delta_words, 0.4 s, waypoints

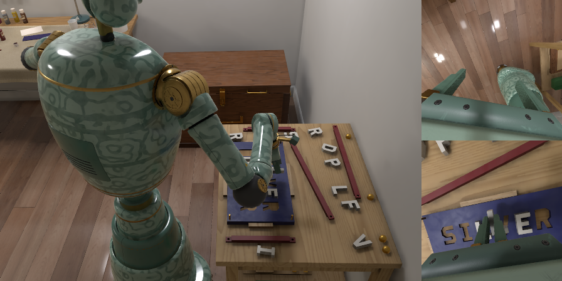R 194 985 974, 26 96 0, -2 0 -100, 11. L -456 981 1428, 0 100 0, 84 0 -54, 110. Base. Camera 1055, -3 65 76, 100 5 0

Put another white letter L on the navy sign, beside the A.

R left 89 down 2 near 6 tipaway 0 close 11 L right 0 B500500500
